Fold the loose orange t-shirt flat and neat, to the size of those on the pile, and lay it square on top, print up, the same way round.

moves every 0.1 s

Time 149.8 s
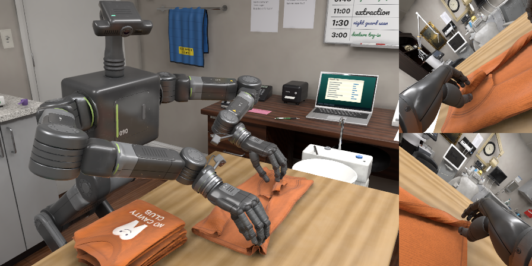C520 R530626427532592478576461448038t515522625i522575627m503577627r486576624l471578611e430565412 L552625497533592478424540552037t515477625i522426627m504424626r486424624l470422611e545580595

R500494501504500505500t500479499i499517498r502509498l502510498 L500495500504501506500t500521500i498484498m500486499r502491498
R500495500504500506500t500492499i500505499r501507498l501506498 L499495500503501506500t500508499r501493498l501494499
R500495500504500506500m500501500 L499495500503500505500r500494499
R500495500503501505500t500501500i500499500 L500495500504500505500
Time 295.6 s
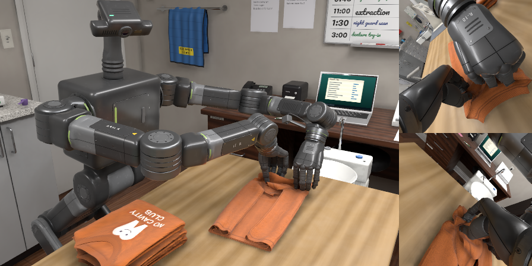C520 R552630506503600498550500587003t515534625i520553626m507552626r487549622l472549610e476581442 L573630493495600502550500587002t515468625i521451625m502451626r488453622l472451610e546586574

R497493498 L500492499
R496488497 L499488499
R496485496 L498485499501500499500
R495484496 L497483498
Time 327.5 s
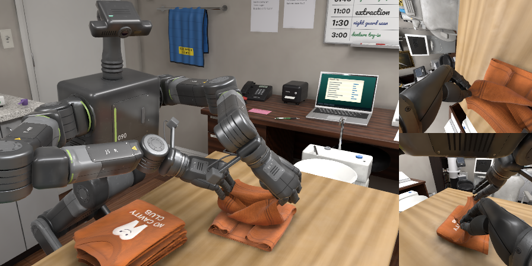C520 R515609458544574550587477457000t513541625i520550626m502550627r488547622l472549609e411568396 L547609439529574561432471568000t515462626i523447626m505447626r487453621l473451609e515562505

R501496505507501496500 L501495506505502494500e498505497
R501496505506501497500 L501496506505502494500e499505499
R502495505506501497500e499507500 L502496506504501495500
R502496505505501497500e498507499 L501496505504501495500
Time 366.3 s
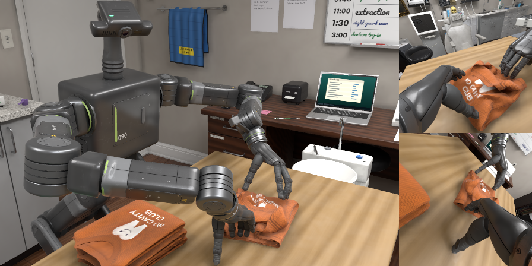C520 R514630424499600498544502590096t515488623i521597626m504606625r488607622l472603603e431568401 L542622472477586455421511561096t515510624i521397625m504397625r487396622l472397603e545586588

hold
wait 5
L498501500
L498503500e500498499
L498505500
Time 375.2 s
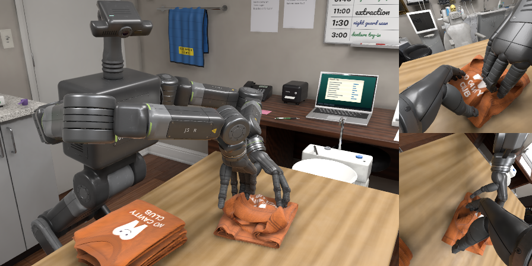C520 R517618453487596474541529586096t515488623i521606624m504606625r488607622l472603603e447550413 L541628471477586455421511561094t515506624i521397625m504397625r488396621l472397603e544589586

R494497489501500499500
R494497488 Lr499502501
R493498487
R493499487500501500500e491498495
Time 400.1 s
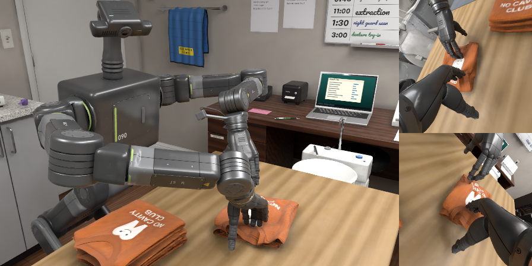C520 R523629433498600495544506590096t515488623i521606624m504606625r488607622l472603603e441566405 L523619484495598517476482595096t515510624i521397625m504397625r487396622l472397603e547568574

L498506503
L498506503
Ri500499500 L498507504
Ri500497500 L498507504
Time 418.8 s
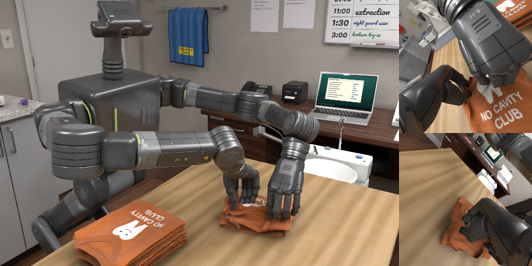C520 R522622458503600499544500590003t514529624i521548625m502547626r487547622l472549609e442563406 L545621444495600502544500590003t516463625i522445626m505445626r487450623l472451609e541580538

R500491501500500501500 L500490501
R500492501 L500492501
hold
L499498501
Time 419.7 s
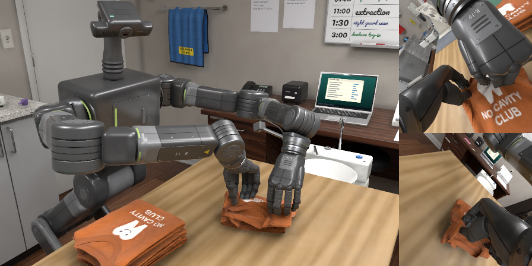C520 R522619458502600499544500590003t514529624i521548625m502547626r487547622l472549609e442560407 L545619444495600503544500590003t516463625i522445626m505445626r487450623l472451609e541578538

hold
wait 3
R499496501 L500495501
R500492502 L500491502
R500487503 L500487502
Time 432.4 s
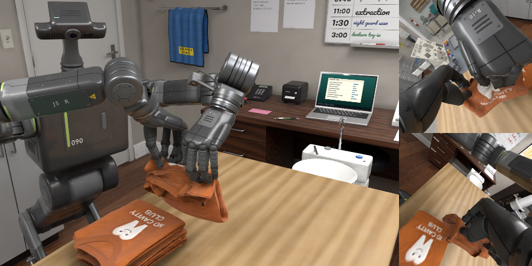C520 R479582436503600497562500578003t513529624i521548625m502548626r487547622l472549609e389543405 L498582417496600503562500579003t516463625i522445626m505445626r487450623l472451609e512559505

R493499508 L494499508
R493499508499501501500 L493499508499501501500
R493498508 L492499508
R492499508 L491499508
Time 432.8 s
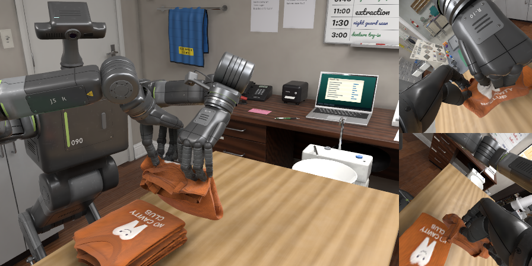C520 R477582438502600497563501578003t513529624i521548625m502548626r487547622l472549609e388542405 L496582420495600503562501578003t516463625i522445626m505445626r487450623l472451609e514560508

R491499508 L491499508
R490499508 L490499508
R490499508 L490499509499500501500
R490500509499500501500e494494501 L489499509
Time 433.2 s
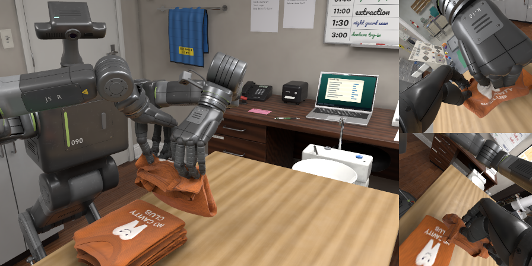C520 R473582441502600496563501578003t513529624i521548625m502548626r487547622l472549609e385542404 L492582423495600502563502578003t516463625i522445626m505445626r487450623l472451609e516561511

R489500509 L490499508499501501500
R489499508 L489499508
R488500507 L488499507
R488500507499501501500 L488499507499500500500
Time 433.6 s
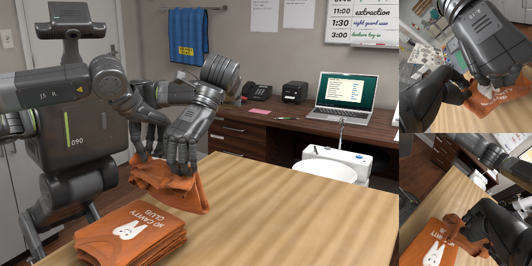C520 R469582444501600496563503578003t513529624i521548625m502547626r487547622l472549609e382540404 L488582426494600501563503577003t516463625i522445626m505445626r487450623l472451609e518562514

R487500507 L487500507499500501500e503500505
R487501507498501501500 L486501507e503501506
R486503506498500501500 L485503506498501502500e503503505
R485506505498500502500 L486505505
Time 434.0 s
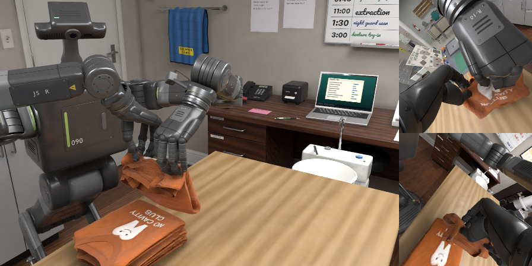C520 R463583447500600493564505577003t513530624i521548625m502547626r487547622l472549609e378539404 L482583428493600499563505577003t516463625i522445626m505445626r487450623l472451609e519562516

R486507504498500502500 L487507505498500502500
R488507503498500502500 L488507503498500502500
R490507501498500502500 L490507501497500502500
R491507498497500503500 L492507498497500502500
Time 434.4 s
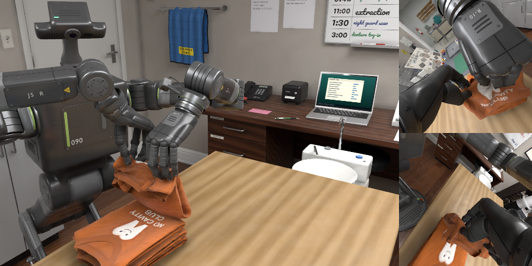C520 R459586447497600491563509577003t513530624i521548625m502547626r487547622l472549609e375539403 L478586429490599496563509577003t516463624i522445626m505445626r487450623l472451609e520565517

R492508495497500503500 L492508496497500503500
R493508494496500503500 L493508493496500503500
R493509492496500503500 L492508492496500503500
R492509491496500503500e496499500 L492508491496500503500
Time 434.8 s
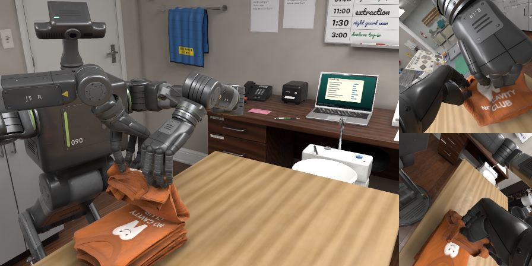C520 R456589445493599487563515576003t512530624i521548625m502547626r487547622l472549609e374539403 L475589426487599492563514577003t516463624i522445626m505445626r487450623l472451609e520569517

R492510491497500503500e496499500 L492509491496500503500
R493509492497500502500 L493509492496500502500
R494509493496500502500 L494509493497500502500
R494510494496500503500 L494509494497500503500
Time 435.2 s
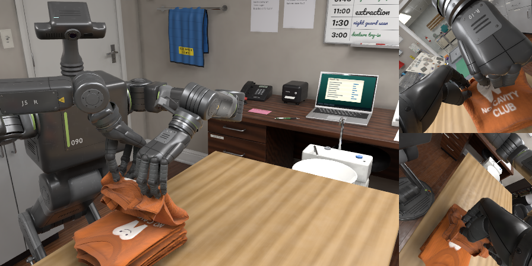C520 R453594440490598481562521576003t512530624i521548625m502547626r487547622l472549609e372539403 L472593422483598487562521575003t516463624i522445626m505445626r487450623l472451609e520573515

R494510494497500503500 L494509494497500503500
R494510495497500503500 L495509495497500502500
R495509495497500502500 L495509495497500502500
R495509496497500502500 L495509496497500502500
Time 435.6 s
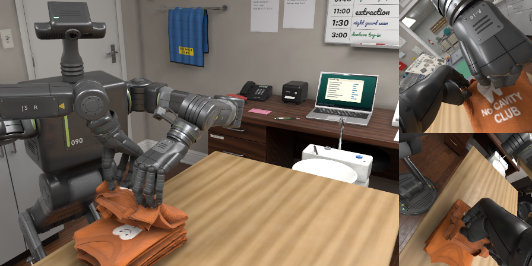C520 R450598438486596477561526575003t512530624i521548625m502547626r487547622l472549609e372540403 L469598419480596483561526575003t516463624i522445626m505445626r487450623l472451609e519577515

R495509496497500502500 L495509497497500502500
R496509496497500502500 L496509497497500502500
R497508497497500502500 L497508497497500502500
R497508498 L497508497498500502500
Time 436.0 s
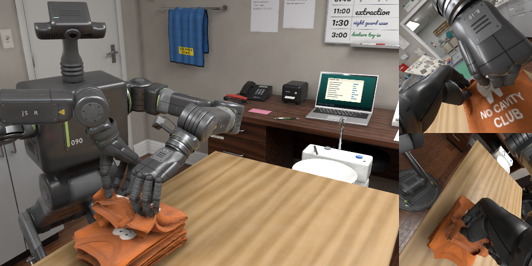C520 R449602436483595474560531574003t512530624i521548625m502547626r487547622l472549609e372541402 L468601417477595480561531574003t516463624i522445626m505445626r487450623l472451609e519582515

R497508498498500501500 L497508497498500502500
R497508498 L497507498
R497507498499500501500e501499500 L497506498e499502500
R497506498499500501500 L497506499499500501500
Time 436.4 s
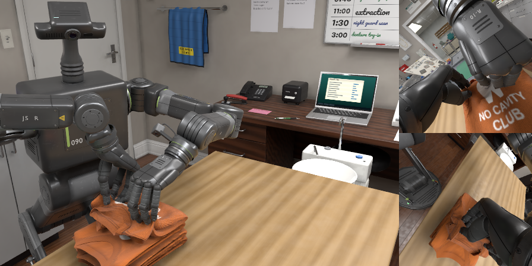C520 R448606434482594472560533573003t512530624i521548625m502547626r488547622l472549609e372542402 L467605416475594478560533573002t516463624i522445626m505445626r487450623l472451609e518584514

R498505499499500501500 L498505499498500501500
hold
hold
L500499501
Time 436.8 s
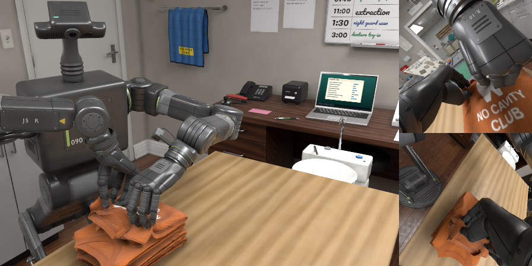C520 R447607434481594472559534573003t512530624i521548625m502547626r488547622l472549609e372542402 L466606415474594477560535572002t516462624i522445626m505445626r487450623l472451609e518585514

hold
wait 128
R500498501499500501500 L500497502
R501496502498501501500 L501495503499500501500
R501494503497501502500 L502493503498500502500
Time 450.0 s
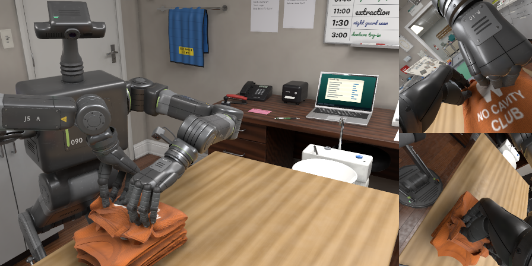C520 R447607434480593470560536572003t512530624i521548625m502547626r488547622l472549609e373541402 L466605415474593476559535572002t516462624i522445626m505445626r487450623l472451609e518585515

R501493503497500502500 L502493503497500502500
R502492503497500503500 L502493503497500502500
R502492504497500503500 L502492504497500503500
R502492504496500503500 L502492504497500503500
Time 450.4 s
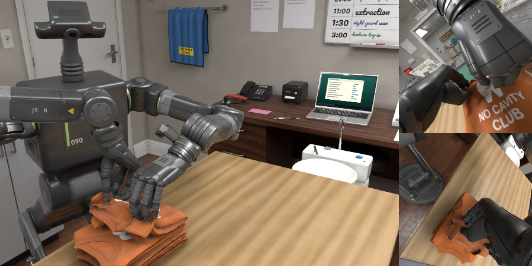C520 R448604434477592467558540571002t512530624i521548625m502547626r488547622l472549609e376538404 L467603416471592473558540571002t516462624i522445626m505445626r487450623l472451609e519587517

R501492503496500502500 L501492504497500503500
R501492503497500502500 L501492503497500502500
R501492503497500502500 L501492503497500502500
R501494503497500502500 L501493503497500502500
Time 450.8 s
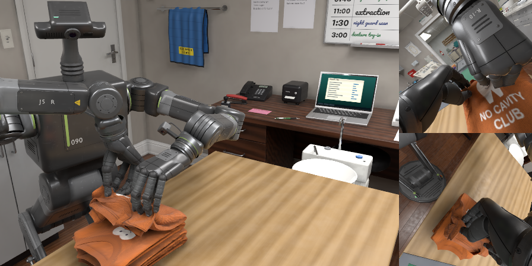C520 R449601435474589462557546569002t512530624i521548625m502547626r488547622l472549609e379535406 L468600417468589469557545569002t516462624i523445626m505445626r487450623l472451609e519588519

R501495502498500502500 L501495503
L501496502499500501500
R500498501
hold
hold
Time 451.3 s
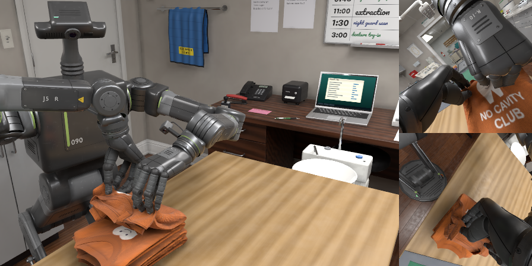C520 R449600436473588461556547568002t512530624i521548625m502547626r488547622l472549609e381534407 L468599417466588468556546569002t516462624i523445626m505445626r487450623l472451609e520588520

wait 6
R498500500499500500500 L498500499499500500500
R497501499 L497501498498500501500
R497503498498500501500 L496503498
R497504498 L497504498498500502500
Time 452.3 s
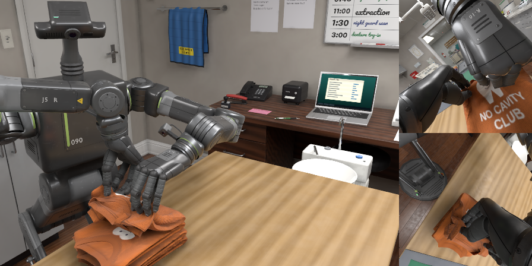C520 R448601435472587460556549567002t512530624i521548625m502547626r488547622l472549609e380534406 L467600416466588466556548568002t516462624i523445626m505445626r487450623l472451609e519590519

R497505499498500502500 L497505498498500502500
R498506499 L498506499
R499506500499500501500 L498505500498500501500
R499506500499500500500 L499506500
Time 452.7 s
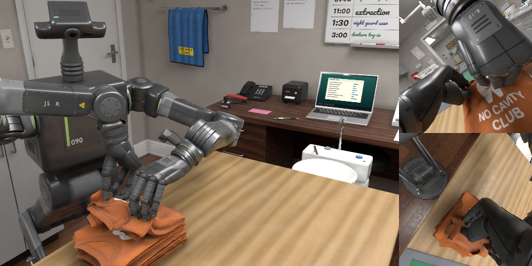C520 R448604434471586459555551567002t512530624i521548625m502547626r488547622l472549609e381535406 L466603415464586464555551566002t516462624i523445626m505445626r487450623l472451609e519593519

R499505500e502498502 L499505500
R499504501499500501500e502497502 L500504501
R499502501e502499501
L500500501
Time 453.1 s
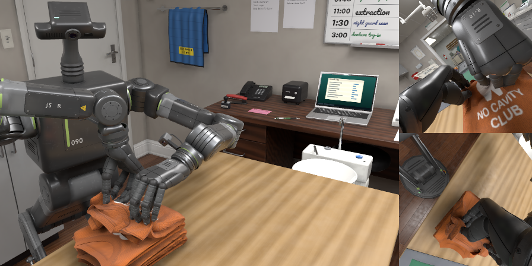C520 R447606434470586458554552566002t512530624i521548625m502547626r488547622l472549609e382535407 L467604415464586464554551566002t516462624i523445626m505445626r487450623l472451609e518594520

hold
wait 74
R500500501 L500500502
R501501502 L500501502
R501503503 L501502503499500501500
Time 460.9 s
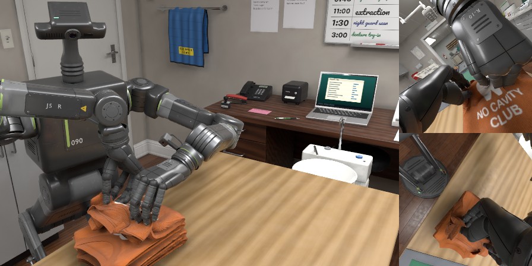C520 R448606434470586458554552566002t512530624i521548625m502547626r488547622l472549609e382535407 L467605415464586464554551566002t516462624i523445626m505445626r487450623l472451609e518595520

R501504503 L501503503
R501504503500500499500 L502504504e502500504
R502504503 L502503504e502498504
R502504504 L502503504501500499500e501500503
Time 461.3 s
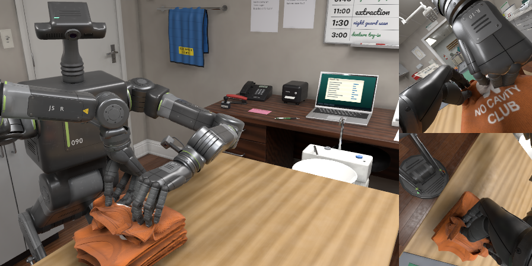C520 R448608435471586458555551566002t512530624i521548625m502547626r488547622l472549609e383536407 L468607417463585463554552566002t516462624i523445626m505445626r487450623l472451609e519595522

R502504504501500500500 L502504504e500502502
R502504504501500499500 L502504504
R502504504501500499500 L502504503501500499500
R501504503502500498500 L502505503502500498500
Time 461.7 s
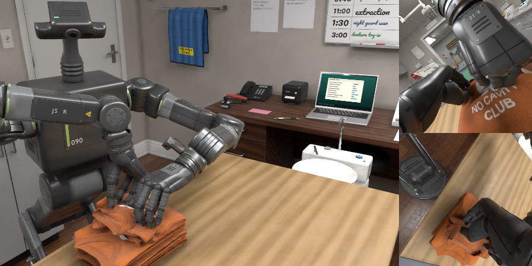C520 R449610436471587459555550567002t512530624i521548625m502547626r488547622l472549609e385536406 L468608418464586464555551567002t516462624i523445626m505445626r487450623l472451609e519596523

R501504502504500497500 L502505503504500496500
R500503502505500496500 L501504502504500496500
R500504502504500496500 L500504501504500496500
R500504502503500497500 L500504501504500497500
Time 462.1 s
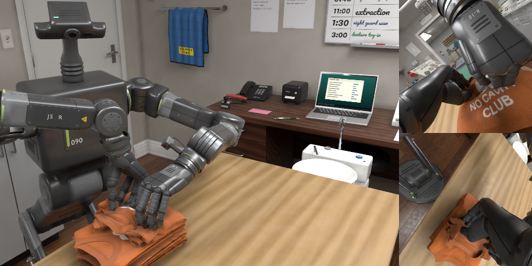C520 R450611437476590464557544569002t512530624i521548625m502547626r488547622l472549609e382539405 L469610418468589469557545569002t516462624i523445626m505445626r487450623l472451609e520593522

R500503502503500498500 L501504502503500498500
R500502502
L500503501501500499500
L500502501
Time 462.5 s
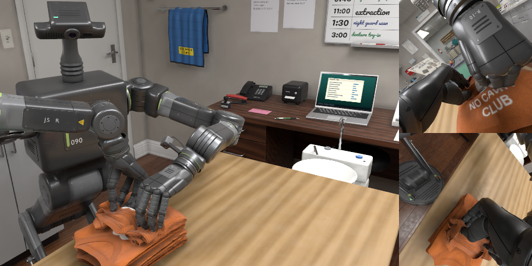C520 R450612437477591466558541570002t512530624i521548625m502547626r488547622l472549609e381540404 L469611419469591471558542570002t516462624i523444626m505445626r487450623l472451609e520592521

hold
hold
hold
hold
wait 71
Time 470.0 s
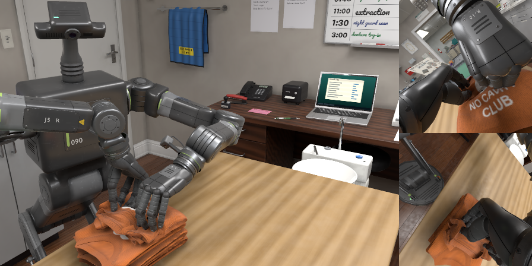C520 R450612437477591466558541570002t512530624i521548625m502547626r488547622l472549609e381540404 L469611419470591471558541570002t516462624i523444626m505445626r487450623l472451609e520592521

R498501500503500498500 L500502500502500498500
R498501499505500497500 L499502499504500496500
R497501498507500495500 L498502498507500495500
R497501498508500495500 L497502498508500494500
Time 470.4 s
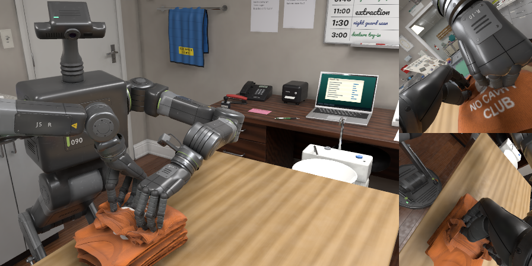C520 R450612437481594470560535572002t512531624i521548625m502547626r488547622l472549609e378543402 L469611418473593476559536572002t516462624i523445626m505445626r487451623l472451609e519589519

R496501498509500494500 L498503498508500493500
R496501498509500494500 L498503498508500493500
R496502498507500495500 L498503498508500494500
R497502498506500496500 L498503498507500495500
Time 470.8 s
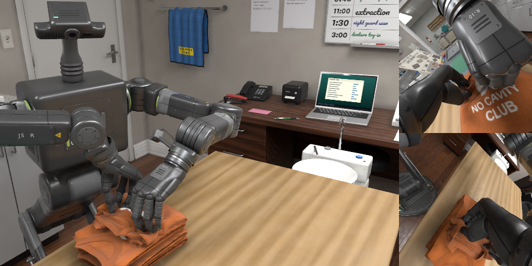C520 R449612436489598481562521575002t512531624i521548625m502548626r488547622l472549609e371548399 L468611417482598487562522576002t517462624i523445626m505445625r487451622l472451609e518583514

R497503498505499496500 L498504498505500496500
R496503498505500497500 L498504499504500496500
R496503498505500497500e489507498 L498504499505500496500
R496503498505500497500 L498504499505500496500
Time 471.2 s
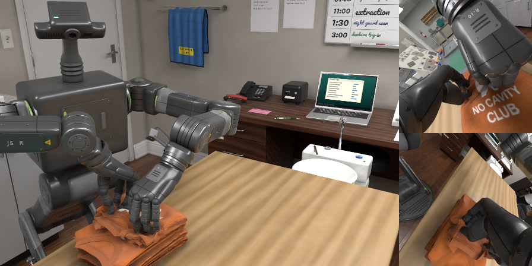C520 R449612435494599487563514576002t512531624i521548625m502548626r488547622l472549609e366551398 L468612417487599492562515577002t517462624i523445626m505445625r487451622l472451609e516580510

R496503499505500497500 L498504498505500496500
R496504499505500497500 L498505498505500496500
R497504499504500497500 L498505499504500497500
R497504498504500497500 L498504499504500497500
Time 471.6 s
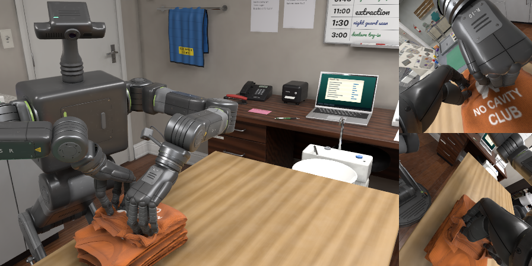C520 R448612435499600493563506577002t512532624i521548625m502548626r487547622l472549609e362554398 L467612416492600498563507577002t517462624i523445626m505446625r487451622l472451609e514578506

R497504499504500498500 L498504499504500497500
R497504499504500498500 L498505499504500497500
R497505499503500499500 L498505499503500497500
R497505499503499499500 L498505500503500498500
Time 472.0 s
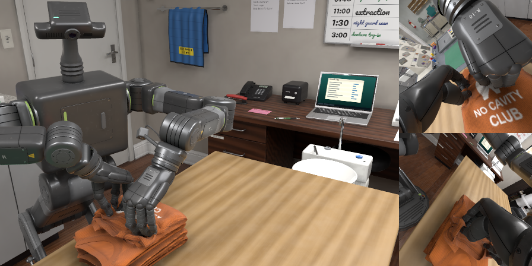C520 R448612434502600497564501577001t512532623i521549625m502548626r487547622l472549609e359556397 L467612415495600502563502578002t517462624i523445626m505446625r487452622l472451609e512576504

hold
R498504500501500500500
hold
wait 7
R498505500t507533486i498481491m503490494r500501500l500501500 L499505500t503466484i497521491m500509496r501500500l500498501
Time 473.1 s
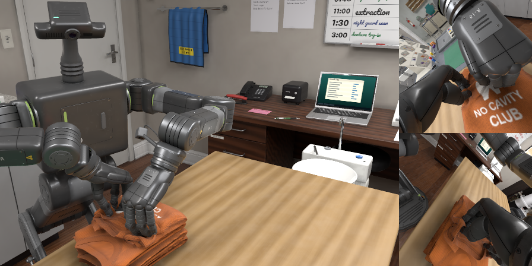C520 R448612434504600498563499577001t512532623i521549625m502548626r487547622l472549609e359557397 L467612415496600503563500578002t517462624i523445626m505446625r487452622l472451609e512575503

R496505498t505518494i500499499m502502498r499510501l498510502 L498505499t500484493i498507496m499498498r500491501l497490502
R495504497t503495500i500518501m502520500r498526503l498523501 L497505498t499510500i499485501m499488500r500481501l498476502
R495504496t503483501i500526501m500525500r499525501l500525500 L496505498t499522500i500478499m499482500r499472500l500474500
R495504496t503477502i499524499m502524499r501523499l502520498 L496504497t499525500i500479499m500477501r501476499
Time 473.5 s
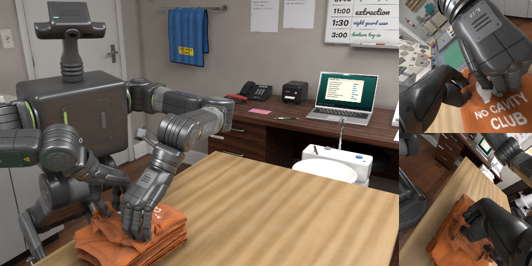C520 R447613433503600498563499577019t514530623i521563626m503565626r486568624l470569611e357558397 L466613414496600503563500578019t516469624i521434626m504436625r487434623l470430611e511575502

R496502497t502479501i499521497m502519498r502514497 L497502498t499523499i500482497m500480500r501487498
R496501498t502485500i500515497m503514498r502510497l501506499 L497501499t499516499i500488498m500485500r501495499l502494499
R496500498 L497500499t499511499i500498500m500491499r500499500l501496499
R496500497r500499500 L497500499t500506500i500500501l501498499
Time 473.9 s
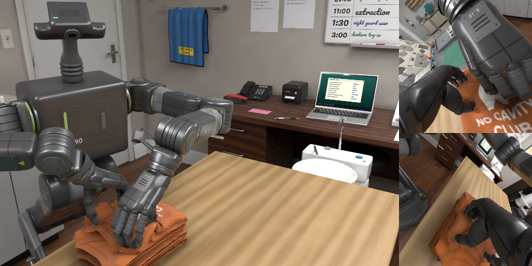C520 R445613431503600499563499577060t516509624i521585623m505584624r488583621l472580609e355559397 L465613413496600504563500578060t515490623i521416624m504415625r488421621l472420609e510576501

R497499497t500509500i500498501m499502501r499496501 L497500498t501485500i500509501m500505500r500502500l500501500
R497499497t500526497i500488501m499495500r499495501 L497500498t502468496i500514499m500511500
R497500497t501538492i500481500m499490500l500499500 L497500498t503459490i500519497m500514499
R496500497t502536489i500480498m499489499 L497500498t502468490i499516497m500511498r500504500l500503500
